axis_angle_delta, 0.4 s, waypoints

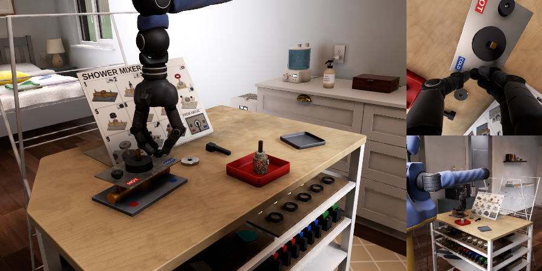R 779 39 98, 3 1 -100, 96 27 3, 16, tips 0 -21 177, 15 18 178, -15 18 178. Camera 233 694 420, 50 -80 -33, -85 -52 -4

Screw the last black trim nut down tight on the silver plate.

position: 0.1 0.0 0.5; rotation: 0.00 0.00 1.00 33.1; gripper: 2.5; thumb: 0.0 -0.4 0.0; index: 0.0 0.5 0.0; middle: 0.0 0.4 0.0
